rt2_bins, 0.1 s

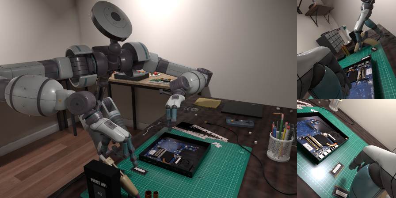R 664 -298 814, 1 0 -100, 85 53 0, 82, tips 22 -13 152, 22 126 154, 9 54 93. L 631 9 832, 25 -32 -91, -57 71 -41, 0, tips 29 -55 100, 26 -59 153, 8 -54 93. Base. Camera 1281 -628 1273, -75 59 -31, 62 78 -3

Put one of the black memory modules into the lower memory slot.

0 129 128 127 128 128 128 114 128 131 128 128 125 128 128 128 128 128 128 128 128 128 128 255 128 128 128 128 128 128 128 128 128 128 128 128
